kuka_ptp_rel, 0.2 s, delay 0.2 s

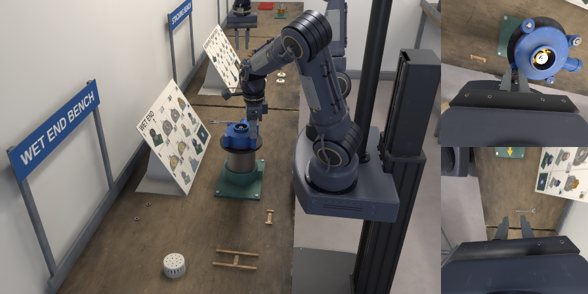R joints -16 5 -15 84 -19 92 81, 402 -307 402, 0 0 -100, 99 15 0, 25. L joints -23 20 18 119 -25 58 -113, 315 46 221, 0 0 -100, 18 -98 0, 12. Torso joints 528. Base. Camera 181 1218 888, 18 -84 -52, -98 -19 -3

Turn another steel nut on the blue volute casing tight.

R: PTP_REL {A1 -0.01, A2 -0.07, A3 0.00, A4 0.05, A5 -0.01, A6 0.00, A7 0.01}
L: PTP_REL {A1 0.27, A2 0.02, A3 0.33, A4 0.02, A5 -0.10, A6 0.12, A7 -2.42}
L: GRIP(27.3)
